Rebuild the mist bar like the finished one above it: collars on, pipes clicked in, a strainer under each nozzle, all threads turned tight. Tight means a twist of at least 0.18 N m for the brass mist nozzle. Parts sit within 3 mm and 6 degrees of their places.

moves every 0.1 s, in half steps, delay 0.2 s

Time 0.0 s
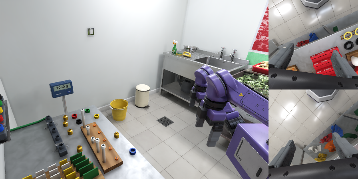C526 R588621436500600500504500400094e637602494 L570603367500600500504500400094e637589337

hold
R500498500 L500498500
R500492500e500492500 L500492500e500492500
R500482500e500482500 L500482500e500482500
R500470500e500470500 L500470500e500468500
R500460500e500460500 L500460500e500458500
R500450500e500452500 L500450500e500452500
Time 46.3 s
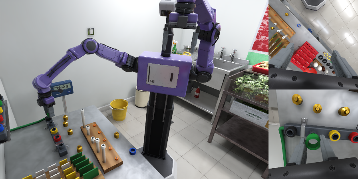C526 R375646448501600500581499441034e431550495 L541531404500600500596500472094e591517459

hold
R498520500500500502500
R498540502498500504500
R500554504488500510500
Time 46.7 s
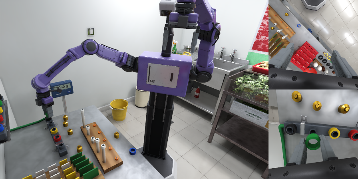C526 R374645447501600500581500441034e431551495 L542531405500600500596500472094e591517459

R502552506476500518500
R502542506468500523500
R504530504468500523500
R502520502478500514500
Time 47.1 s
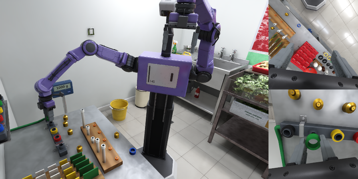C526 R374653448495600494581500441034e430551496 L541531404500600500596500472094e591517459

R500514498
R496510494
R496506492502500500500
R496504494512500492500
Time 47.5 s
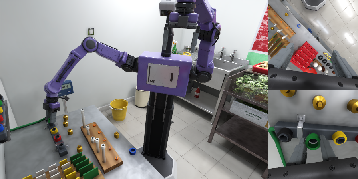C526 R375657448486597480581500441034e430549501 L542531405500600500596500472094e591517459

R498504496522500484500
R498506498530500479500
R500510500530500479500
R502514500522500486500
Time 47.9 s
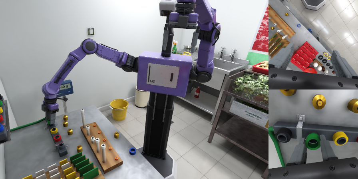C526 R374658448490598486581500441034e429552498 L542531405500600500596500472094e591517459

R502518502
R502520502
R500520502
R500516500
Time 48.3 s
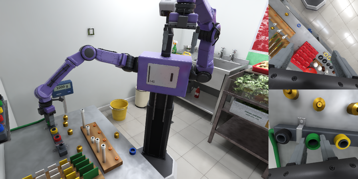C526 R374661447500600500581500441034e429559492 L541531404500600500596500472094e591517459

hold
hold
hold
R500504500500500498522
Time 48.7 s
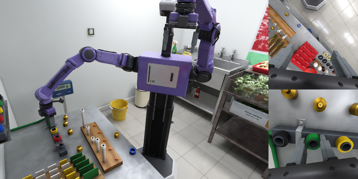C526 R374663448499600500581500441034e429561491 L542531405500600500596500472094e591517459

hold
hold
hold
R502492500
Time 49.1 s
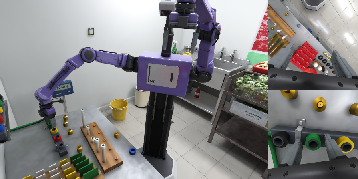C526 R374664448500600500581500441056e428561491 L541531405500600500596500472094e591517459

R506466500
R516438496e510454516
R542418487e522428518
R570416479e534416513
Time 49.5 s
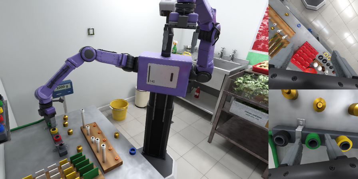C526 R374661448500600500581500441056e429560491 L541531405500600500596500472094e591517459

R599436468e544416501
R617460464e550428489
R627482459502500500500e554440479
R629492459
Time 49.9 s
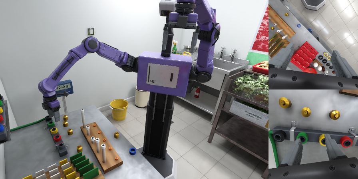C526 R387648444500600499581500441056e434547494 L542531405500600500596500472094e591517459

R629496459
R631496459
R631496459
R631494457
